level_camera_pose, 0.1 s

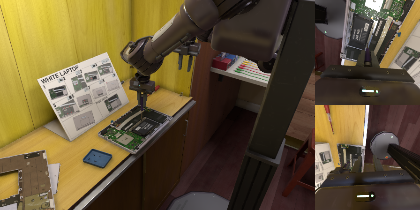R 149 454 1049, 0 100 1, 92 0 -38, 32. L -43 624 993, 0 100 0, -94 0 34, 15. Base. Camera 1501, 3 54 84, 100 -5 0
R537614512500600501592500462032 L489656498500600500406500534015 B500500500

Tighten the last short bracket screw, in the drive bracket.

L489657498500600500430500572000
